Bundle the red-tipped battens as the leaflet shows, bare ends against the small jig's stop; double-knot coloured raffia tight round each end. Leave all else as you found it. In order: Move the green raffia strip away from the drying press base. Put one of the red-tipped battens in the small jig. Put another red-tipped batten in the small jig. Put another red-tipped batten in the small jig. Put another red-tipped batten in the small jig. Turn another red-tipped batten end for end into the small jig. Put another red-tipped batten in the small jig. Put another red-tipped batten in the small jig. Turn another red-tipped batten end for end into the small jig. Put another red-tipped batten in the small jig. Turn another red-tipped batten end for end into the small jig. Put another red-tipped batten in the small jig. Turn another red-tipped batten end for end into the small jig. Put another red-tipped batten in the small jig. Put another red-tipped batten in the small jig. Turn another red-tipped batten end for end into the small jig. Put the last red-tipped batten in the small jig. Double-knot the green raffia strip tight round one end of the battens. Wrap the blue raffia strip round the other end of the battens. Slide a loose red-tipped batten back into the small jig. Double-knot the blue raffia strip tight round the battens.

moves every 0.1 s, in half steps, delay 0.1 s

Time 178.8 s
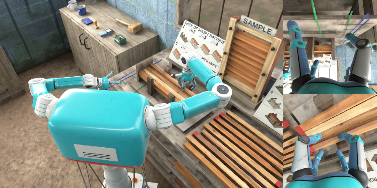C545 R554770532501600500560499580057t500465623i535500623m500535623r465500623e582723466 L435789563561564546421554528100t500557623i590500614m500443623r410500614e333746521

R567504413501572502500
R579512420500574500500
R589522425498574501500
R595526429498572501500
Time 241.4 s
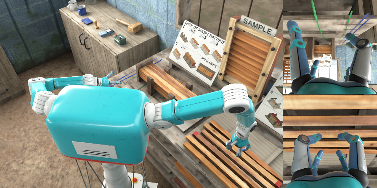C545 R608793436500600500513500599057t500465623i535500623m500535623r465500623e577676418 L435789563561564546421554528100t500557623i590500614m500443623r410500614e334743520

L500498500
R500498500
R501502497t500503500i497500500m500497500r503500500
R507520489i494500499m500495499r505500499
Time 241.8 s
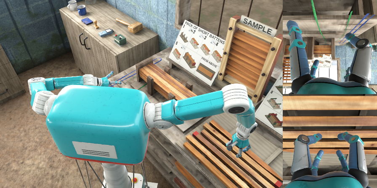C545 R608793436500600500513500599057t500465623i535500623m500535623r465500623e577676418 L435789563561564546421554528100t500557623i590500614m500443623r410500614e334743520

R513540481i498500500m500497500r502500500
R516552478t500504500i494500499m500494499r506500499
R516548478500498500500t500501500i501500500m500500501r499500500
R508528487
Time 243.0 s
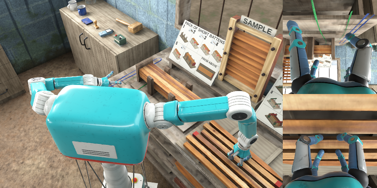C545 R611808430500600500513500599050t500468623i532500623m500531623r468500623e583689420 L435789563561564546421554528100t500557623i590500614m500443623r410500614e334743520

R500508500m500501500r499500501
hold
R499504498
Ri502500501
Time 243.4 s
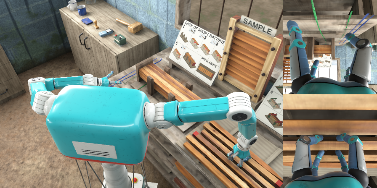C545 R611809430500600500513500599050t500468623i531500622m500531623r468500623e583690420 L435789563561564546421554528100t500557623i590500614m500443623r410500614e334743520

Rm500502500
Rt500504500i498500501m500496500r504500500
Rt500510500i491500500m500495500r510500500
Ri495500500r505500500
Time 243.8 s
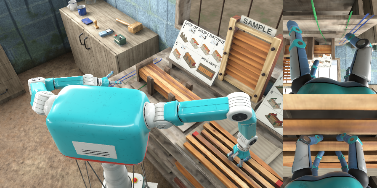C545 R611810430500600500513500599049t500469623i531500623m500531623r469500623e583690420 L435789563561564546421554528100t500557623i590500614m500443623r410500614e334743520

Rt500501500i499500500m500498500r501500500
Rt500504498i492500497m500490497r509500497
Rt500510495i485500494m500482493r517500493
Rt500514494i480500492m500479491r521500491
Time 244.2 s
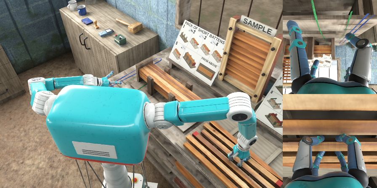C545 R611810430500600500513500599044t500472624i528500623m500529624r471500624e583690420 L435789563561564546421554528100t500557623i590500614m500443623r410500614e334743520

Ri481500492
hold
hold
R500486500
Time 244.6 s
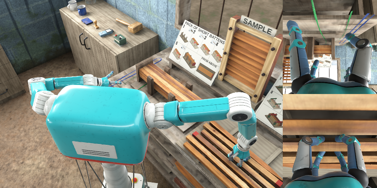C545 R611810430500600500513500599041t500473623i527500623m500527623r473500623e583690420 L435789563561564546421554528100t500557623i590500614m500443623r410500614e334743520

R500472500
R500458500
R498444501
R495432510
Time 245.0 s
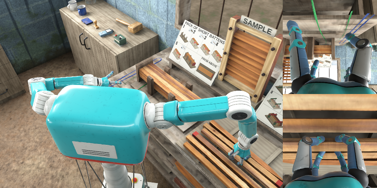C545 R611807430500600500513500599041t500473623i527500623m500527623r473500623e582686419 L435789563561564546421554528100t500557623i590500614m500443623r410500614e334743520

R488422523
R479416540
R474414557
R476418575
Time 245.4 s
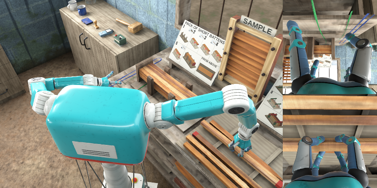C545 R608790436500600500513500599041t500473623i526500623m500527623r473500623e575674417 L435789563561564546421554528100t500557623i590500614m500443623r410500614e334743520

R480426588
R477440598
R466456603e500494525
R453472603e510504530
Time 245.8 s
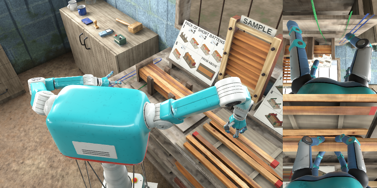C545 R604774455501600500513500599041t500473623i526500623m500527623r473500623e570667419 L435789563561564546421554528100t500557623i590500614m500443623r410500614e334743520

R443484603e518518530
R439490604
R438492602
R445492589
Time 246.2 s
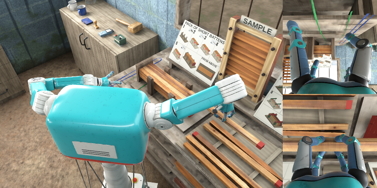C545 R592771478500600500513500599041t500473623i527500623m500527623r473500623e574670425 L435789563561564546421554528100t500557623i590500614m500443623r410500614e334743520

R449494577
R452494572
R452494574e547668527
R450494579
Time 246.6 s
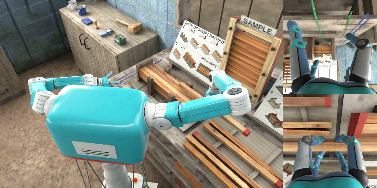C545 R581770496500600500513500599041t500473623i526500623m500527623r473500623e585694427 L435789563561564546421554528100t500557623i590500614m500443623r410500614e334743520

R438494589
R432494595e489580611
R431494598
R431494598
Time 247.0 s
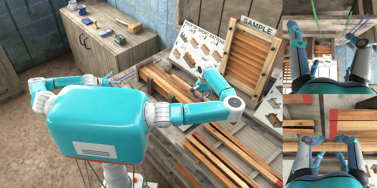C545 R569770515500600500513500599041t500473623i526500623m500527623r473500623e588720445 L435789563561564546421554528100t500557623i590500614m500443623r410500614e334743520

R431494598
R431494598
R432494595m499481493
R434494595
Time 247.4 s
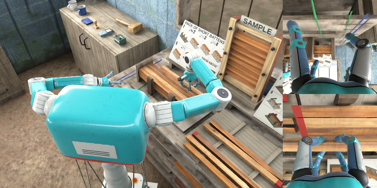C545 R556770535500600500513500599041t500473623i526500623m500527623r473500623e579729471 L435789563561564546421554528100t500557623i590500614m500443623r410500614e334743520

R439500585
R447510570
R462516550502500499500
R475516533m499481492
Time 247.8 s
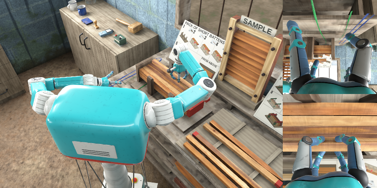C545 R542771557500600500513500599041t500473623i526500623m500527623r473500623e565730489 L435789563561564546421554528100t500557623i590500614m500443623r410500614e334743520

R487510517
R493502504m499481492
Rm499481492
Rm499481492
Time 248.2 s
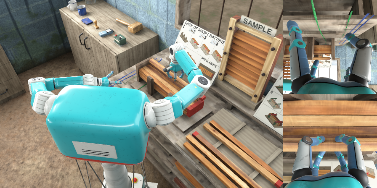C545 R538774562500600500513500599041t500473623i526500623m500527623r473500623e560731494 L435789563561564546421554528100t500557623i590500614m500443623r410500614e334743520

R501496497m499481492
R500510506m499481492
R497530518m499481492
R497534522m499481492
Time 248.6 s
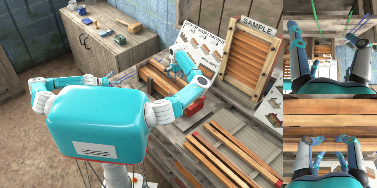C545 R538775562500600500514500599041t500473623i526500623m500527623r473500623e559731494 L435789563561564546421554528100t500557623i590500614m500443623r410500614e334743520

R499522517m499481492
R502510508m499481492
R502504508i482500493m498483493r518500492
R501504508m498483493
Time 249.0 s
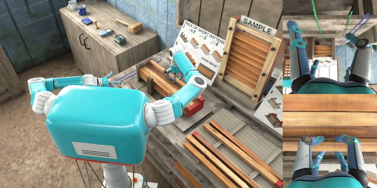C545 R538781565500600500513500599040t500473623i527500623m500526622r474500623e556733496 L435789563561564546421554528100t500557623i590500614m500443623r410500614e334743520

Rm498483494r518500493
Rm498483494
Rm498483494
R502504508t500512495i484500494m499485494r516500494
Rt500506498i493500498m499493498r507500498
Rt500499500i500500501m500501500r499500500
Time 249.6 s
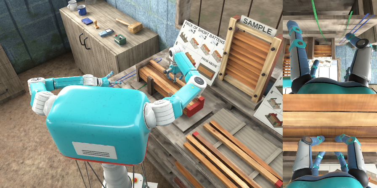C545 R538781565500600500513500599041t500473623i527500623m500526622r474500622e556733496 L435789563561564546421554529100t500557623i590500614m500443623r410500614e334743520

Rt500499500i501500500m500502500r498500500
Rt500498500i502500500m500503500r497500500
R503502503t500498500i502500499m500504500r496500500
hold
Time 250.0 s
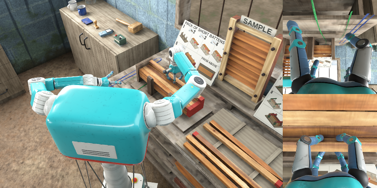C545 R538782566500600500513500599046t500469623i531500623m500528622r472500623e556733496 L435789563561564546421554528100t500557623i590500614m500443623r410500614e334743520

Rt500499499i501500499
hold
Ri499500499m500501500
hold
Ri498500500
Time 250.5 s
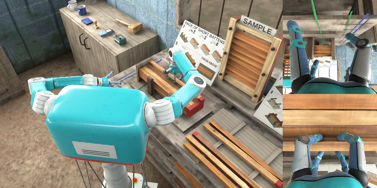C545 R538782567500600500513500599052t500466623i534500623m500532622r469500623e555734496 L435789563561564546421554528100t500557623i590500614m500443623r410500614e334743520

Ri497500500
Rt500500501i499500500m500502500r498500500
R503488495t500499500i500500499m500503500r497500500
R504476492i501500500
R507464483t500499500r498500500
